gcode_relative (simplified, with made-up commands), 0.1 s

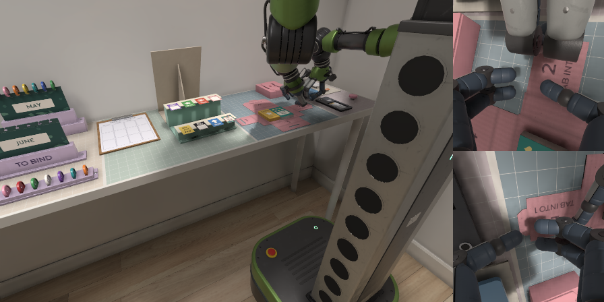R 375 -192 823, 2 29 -96, 4 96 29, 13, tips 0 -15 130, 12 15 131, -12 15 131. L 401 -125 825, 38 -47 -80, -92 -9 -38, 26, tips 0 22 129, 12 -22 130, -12 -21 130. Base. Camera -303 576 1199, 74 -39 -55, -48 -88 -3

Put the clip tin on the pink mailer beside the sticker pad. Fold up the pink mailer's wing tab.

T1 G91 G1 X-0.9 Y0.7 Z-1.6
T2 G91 G1 X-0.2 Y-0.4 Z-1.7 A0.0 B0.0 C0.0 S22.6
T2 M100 (thumb) 0.0 5.7 3.4
T2 M100 (index) 0.0 -2.7 2.2
T2 M100 (middle) 0.0 -3.7 2.2
